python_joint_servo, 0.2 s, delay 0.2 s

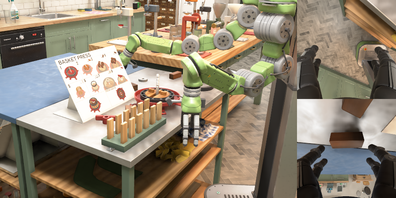R joints 12 41 23 34 155 76 75, 783 -361 69, 52 -16 -84, 31 95 0, 101, tips 19 -58 147, 18 59 147, -18 59 147, -18 -58 147. L joints 36 -20 80 57 110 160 164, 403 428 91, 0 0 -100, 0 -100 0, 126, tips 18 74 147, 18 -74 147, -18 -74 147, -18 74 147. Torso joints 682. Base. Camera 521 1514 630, 3 -93 -36, -100 -4 2
right.servo_j([0.212, 0.712, 0.399, 0.589, 2.712, 1.329, 1.311])
right.gripper.move(0.101)
right.move_thumb(0.019, -0.058, 0.147)
right.move_index(0.018, 0.059, 0.147)
right.move_middle(-0.018, 0.059, 0.147)
right.move_ring(-0.018, -0.058, 0.147)
left.servo_j([0.622, -0.346, 1.398, 0.990, 1.915, 2.787, 2.864])
left.gripper.move(0.126)
left.move_thumb(0.018, 0.074, 0.147)
left.move_index(0.018, -0.074, 0.147)
left.move_middle(-0.018, -0.074, 0.147)
left.move_ring(-0.018, 0.074, 0.147)
torso.move(0.682)
base.move(0.000, 0.000, 0.000)

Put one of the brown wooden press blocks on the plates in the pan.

right.servo_j([0.210, 0.741, 0.305, 0.555, 2.754, 1.207, 1.351])
right.gripper.move(0.091)
right.move_thumb(0.019, -0.052, 0.147)
right.move_index(0.018, 0.054, 0.147)
right.move_middle(-0.018, 0.054, 0.147)
right.move_ring(-0.018, -0.054, 0.147)
